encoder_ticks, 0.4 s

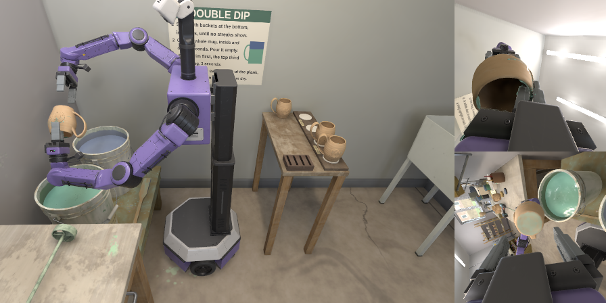R joints 127 22 37 68 36 -78 21, 606 -60 1114, -5 82 -58, 3 -58 -82, 94. L joints 47 23 126 55 48 -101 3, 598 104 1054, 4 -60 80, -5 80 60, 11. Torso joints 734. Base. Camera 13 1076 1629, -11 -79 -60, -99 10 5
3495,2299,2472,2817,2461,1159,2290,94,2580,2306,3477,2669,2598,898,2081,11,734,0,0,2048

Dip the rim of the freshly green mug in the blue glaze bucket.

3474,2276,2480,2818,2460,1193,2271,94,2579,2305,3479,2669,2602,897,2082,0,734,0,0,2048
